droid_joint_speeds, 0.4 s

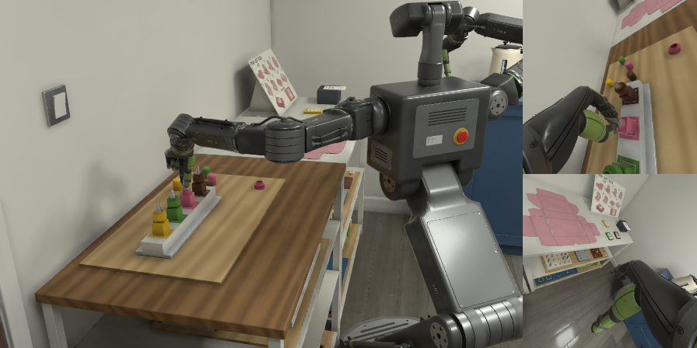R joints -1 114 33 122 -78 74 -136, 382 -306 314, 0 0 -100, 100 0 0, 96, tips 15 -12 123, 21 106 124, 4 106 125, -13 107 122, -28 104 102. L joints 82 126 -86 92 124 -55 -51, 220 651 127, 9 4 -100, -99 11 -9, 9, tips 14 -32 125, 24 -55 125, 6 -57 125, -10 -43 56, -22 -42 51. Torso joints 342. Base. Camera -1220 925 707, 88 -31 -36, -34 -94 -3

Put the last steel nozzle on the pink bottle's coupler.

[-0.01, 0.01, 0.00, -0.01, 0.00, -0.01, 0.00, 0.00, 0.000, 0.000, 0.000, 0.000, 0.000, 0.000, 0.000, 0.000, 0.000, 0.000, 0.000, 0.000, 0.000, 0.000, 0.000, 0.05, -0.01, -0.12, 0.00, 0.00, 0.08, -0.05, 1.00, 0.001, -0.013, -0.004, -0.001, 0.003, -0.001, 0.001, 0.003, -0.001, 0.000, 0.000, 0.000, 0.000, 0.000, 0.000, 0.000, 0.000, 0.000, 0.000]
